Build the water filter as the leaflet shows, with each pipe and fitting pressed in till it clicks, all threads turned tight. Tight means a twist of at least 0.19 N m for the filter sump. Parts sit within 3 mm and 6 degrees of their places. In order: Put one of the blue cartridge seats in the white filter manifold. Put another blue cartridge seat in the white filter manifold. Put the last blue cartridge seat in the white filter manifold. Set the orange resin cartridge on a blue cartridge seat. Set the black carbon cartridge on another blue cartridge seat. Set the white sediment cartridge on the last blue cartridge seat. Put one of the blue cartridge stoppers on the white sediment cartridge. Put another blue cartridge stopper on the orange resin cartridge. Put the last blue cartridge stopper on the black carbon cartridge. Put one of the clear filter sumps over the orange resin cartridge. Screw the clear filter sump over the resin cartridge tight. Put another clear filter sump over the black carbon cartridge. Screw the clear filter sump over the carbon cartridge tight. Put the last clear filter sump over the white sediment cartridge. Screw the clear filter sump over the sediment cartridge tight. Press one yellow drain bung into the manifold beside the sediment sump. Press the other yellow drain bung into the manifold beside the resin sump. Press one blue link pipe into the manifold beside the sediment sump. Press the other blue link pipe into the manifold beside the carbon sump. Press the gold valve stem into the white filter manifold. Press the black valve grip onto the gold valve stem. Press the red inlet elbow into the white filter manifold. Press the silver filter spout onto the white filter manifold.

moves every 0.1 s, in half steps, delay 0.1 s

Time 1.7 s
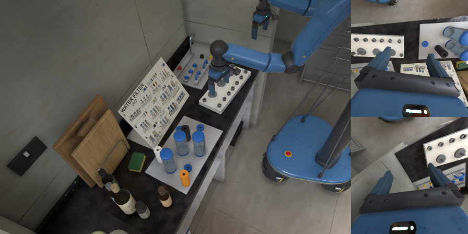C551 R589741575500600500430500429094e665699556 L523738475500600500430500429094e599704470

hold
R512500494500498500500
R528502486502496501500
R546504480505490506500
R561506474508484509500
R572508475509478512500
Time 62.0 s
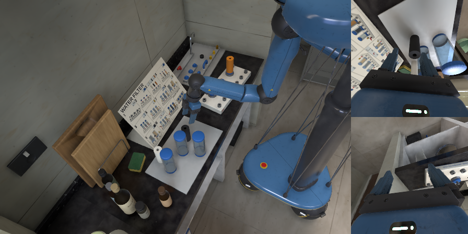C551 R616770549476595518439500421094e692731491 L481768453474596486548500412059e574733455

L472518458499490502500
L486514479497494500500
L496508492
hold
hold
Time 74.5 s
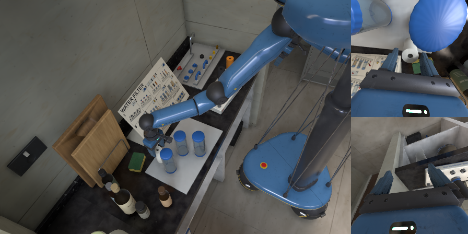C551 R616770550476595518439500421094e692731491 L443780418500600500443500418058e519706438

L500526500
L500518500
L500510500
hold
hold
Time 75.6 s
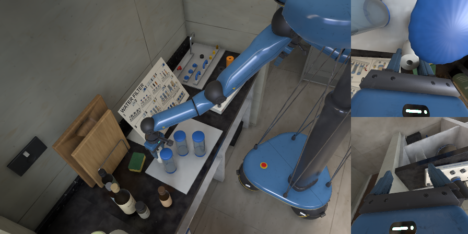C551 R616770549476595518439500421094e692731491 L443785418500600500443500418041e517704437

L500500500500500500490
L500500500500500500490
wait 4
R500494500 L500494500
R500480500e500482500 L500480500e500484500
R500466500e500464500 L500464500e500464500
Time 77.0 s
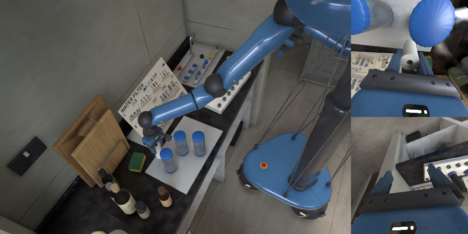C551 R616759550476595518439500421094e692721491 L443774418500600500443500418041e517694437

hold
hold
hold
L512496517
L525494537
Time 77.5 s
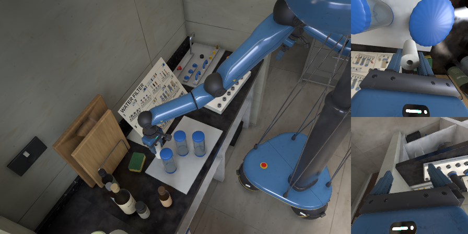C551 R616759549476595518439500421094e692720491 L443774418500600500443500418041e517693437

L538496555
L545494566
L554492577
L559490584
L562492586
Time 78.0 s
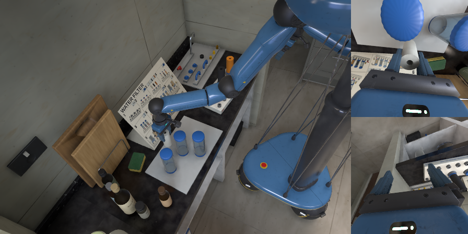C551 R616759550477595518439500421094e692720491 L453772433500600499443499418041e532707446

L564492587503502500500
L565490586
L565490586
L565492586
L566492584
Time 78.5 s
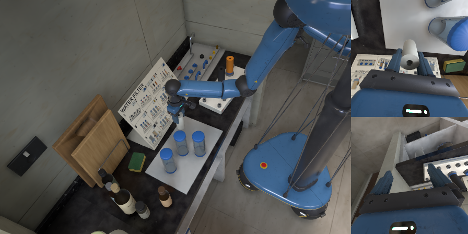C551 R616759549477595518439500421094e692720491 L472769459499600500442500419041e551717455

L566490584
L565490586
L566490584
L566488584501502498500
L566488584
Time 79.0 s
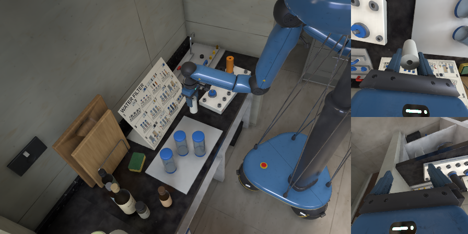C551 R616759550477595518439500421094e692720491 L491766482499600500442500419041e565720458

L565490586
L563490585
L565490583
L560490577
L553492569500502500500
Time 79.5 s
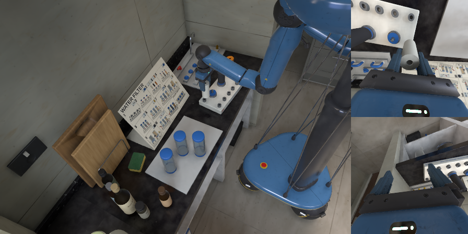C551 R616759550477595518439500421094e692720491 L508763504500600500441500419041e573721460

L541498555
L531506539
L516510522
L504508508
L500504500
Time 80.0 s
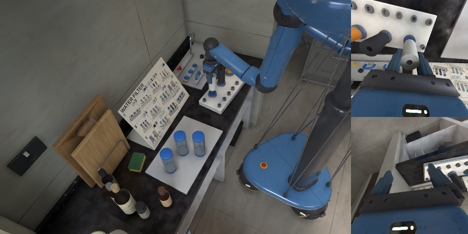C551 R616759550476595518439500421094e692720491 L517764515499600500441499420041e574721461

hold
L500500500
hold
L500500500
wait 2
L497506500
L497512500501500498500
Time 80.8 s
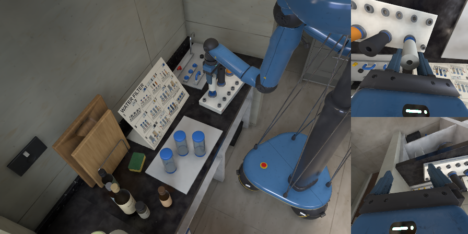C551 R616759550476595518439500421094e692720491 L517765515500600500441500420041e574721461

L497516500
L500520500
L500520500
L500518500
L500518500
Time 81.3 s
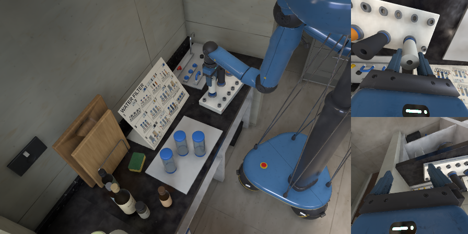C551 R616759550476595518439500421094e692720491 L516769515500600500441501420041e574721461

L500514500
L500506500
L500502500
hold
hold
L500502500500500500513
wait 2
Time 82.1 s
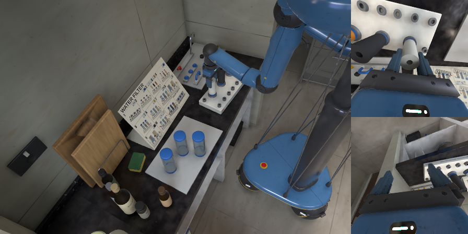C551 R616759549476595518439500421094e692720491 L516772515500600500441500420041e574721461

hold
hold
hold
hold
hold
L500484500
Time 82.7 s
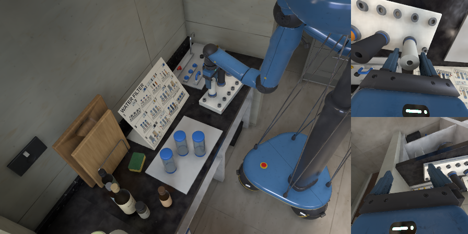C551 R616759549476595518439500421094e692720491 L516773515500600500441500420054e574721460

L500468500
L500454500
L498450503
L480460520504500505500
L459476539507502511476
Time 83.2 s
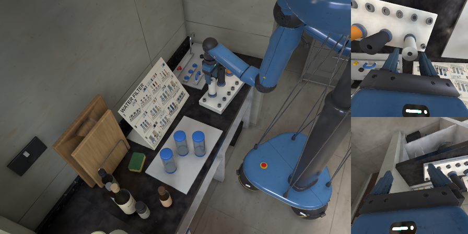C551 R616759549476595518439500421094e692720491 L516762516499600501441500420054e573721461

L443494560511504516500
L431506576514504518500
L425512584515504519500
L425512586515504519500
L425512586515504519500
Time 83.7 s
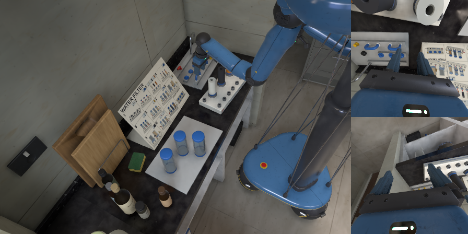C551 R616759550476595518439500421094e692720491 L500762533486598511438500421043e564719471

L429510584515504519500
L436510577514504518500
L444508565512504514500
L458506551508502509500
L470504535
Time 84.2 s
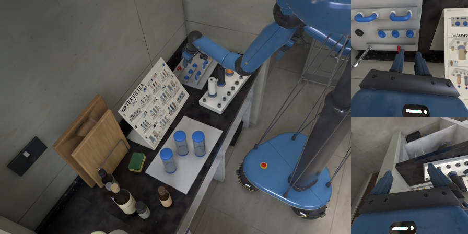C551 R616759550476595518439500421094e692720491 L481765556472593524435500424030e554713483

L484502518
L494500505502500501500
L500500500
hold
hold
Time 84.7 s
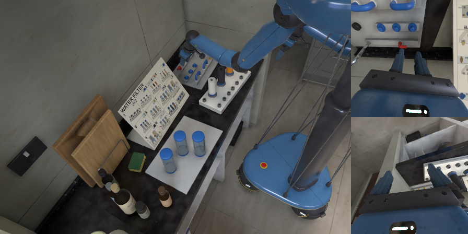C551 R616759549476595518439500421094e692720491 L478766559471592525435500424030e550710486

R500508500e500508500 L500508500e501510498
R500524500e500524500 L500524500e501524498
R500538500e500536500 L500540500e501538498
R500548500e501540498 L500548500e500542500
R500550500e501540498 L500550500e500542500
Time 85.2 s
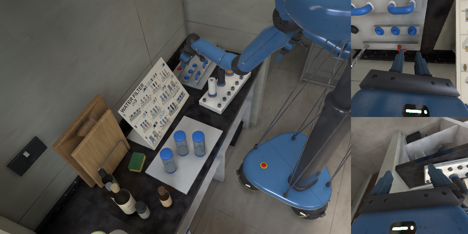C551 R616765550476595518439500421094e692725491 L478773559471592525435500424030e551715486

R500546500e501540498 L500544500e500542500
R500540500e500540500 L500540500e500542500
R501538498e500540500 L500538500e500542500
R500538500e500540500 L500538500e501542498
R500534500e499540502 L500532500e501542498
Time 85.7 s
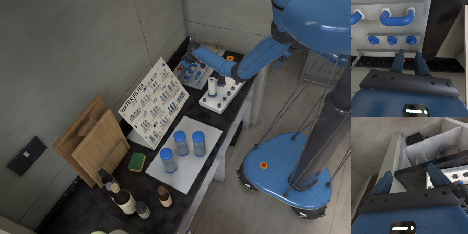C551 R616778549476595518439500421094e692736491 L478785559470592525435500424030e551726486

R500518500e499532502 L501518498e501532498
hold
hold
hold
hold
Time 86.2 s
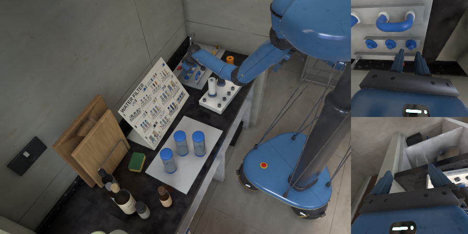C551 R616781550476595518439500421094e692742491 L478788559470592525435500424030e551733486

hold
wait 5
L497510500
L496518502
L497522500
L500520500
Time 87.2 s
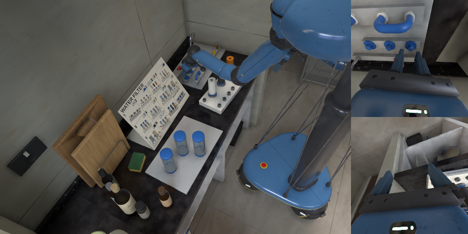C551 R616781549476595518439500421094e692742491 L478790559471592525435500424030e550732487

L500518500
L500512500
L500506500
L500502500
hold
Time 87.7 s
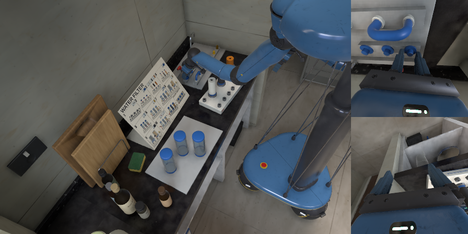C551 R616781550476595518439500421094e692742491 L478795559471592525435500424030e550732487

L501500498500502500470
hold
hold
hold
hold
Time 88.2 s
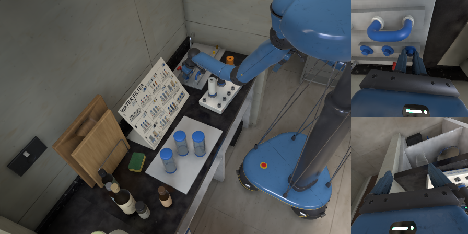C551 R616781550476595518439500421094e692742491 L478795559471592526435500424015e550732487

hold
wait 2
L498496499499464502500
L497496498500430500500
L498494496500418500500
L500494497502418501500
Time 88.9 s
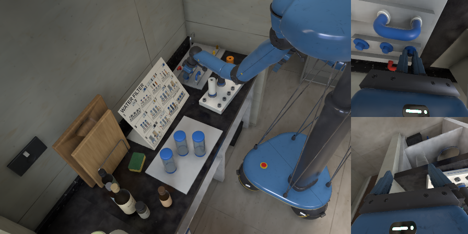C551 R616781549477595518439500421094e692742491 L478795559466592519450499414015e550731489

L500496497502418501500
L500494497503430500500
L500494500501494498500
L501496506500562500500
L502496504500592500500
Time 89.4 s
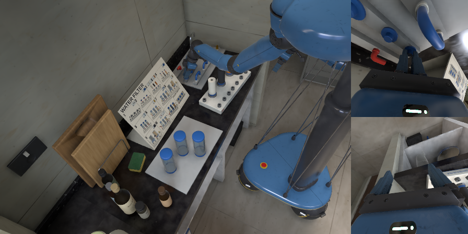C551 R616781550477595518439500421094e692742491 L477794558461592494514500401015e548726497

L503494502500598500500
L505496504500598500500
L504496505499596502500
L504496505499594502500
L503496502500594500500
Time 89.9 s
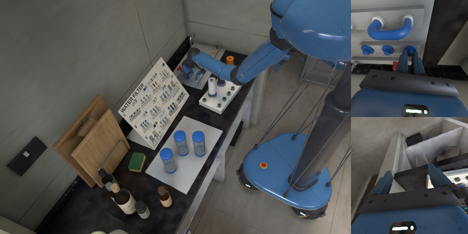C551 R616781549476595518439500421094e692742491 L478794560473592528427500431015e549732486

L504496501500596500500
L506496499500594503500
L501496498499532502500
L497496498499452502500
L497496498500412500500
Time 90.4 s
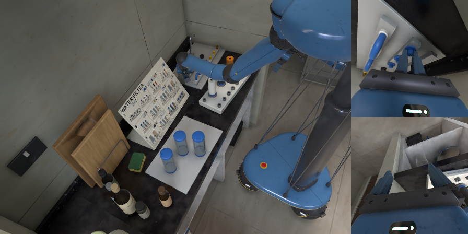C551 R616781550477595518439500421094e692742491 L479794560498592539400500495015e541728487

L498496496500402500500
L497496498500402500500
L497496498502404501500
L497496498503404500500
L498496496501402498500
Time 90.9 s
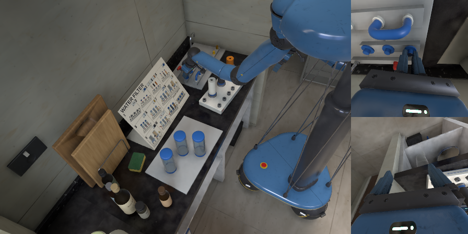C551 R616781549477595518439500421094e692742491 L478793559468592523440499420015e550732487

L499496494501400498500
L501496496502404501500
L501496498502460501500
L500496503501540498500
L500496503501586498500
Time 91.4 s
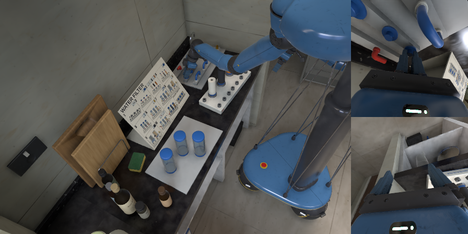C551 R616781550477595518439500421094e692742491 L477793558461592495511500401015e548726498

L502496504500598500500
L503496502499600502500
L505496504499600502500
L505496504499600502500
L505496504499600502500
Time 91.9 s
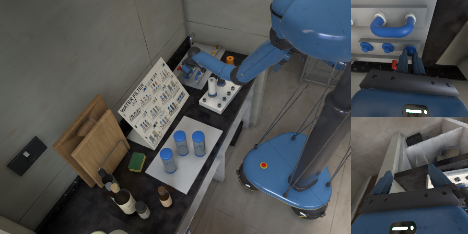C551 R616781549476595518439500421094e692742491 L478793560472592527430500428015e550732486

L504496501499600502500
L504496501499596502500
L501496498500540500500
L497496498500460500500
L497498498499414502500
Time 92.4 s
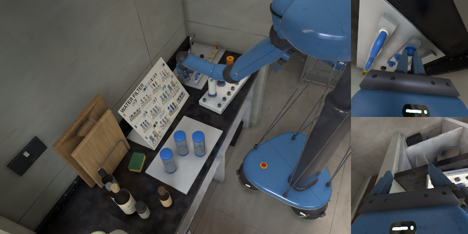C551 R616781550477595518439500421094e692742491 L479793560499592539400500496015e541728487

L497496498500402500500
L498496496501400498500
L497496498501400498500
L497498498501400498500
L498498496502400501500
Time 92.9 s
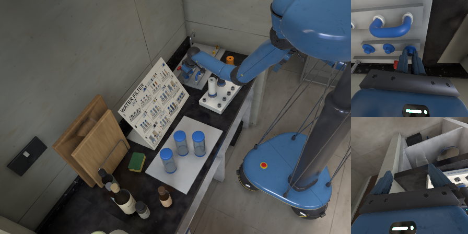C551 R616781549477595518439500421094e692742491 L478792559469592523440499420015e550732487

L498498496502402501500
L501498496503402500500
L501496498501430498500
R500500500 L500496500501470498500
hold
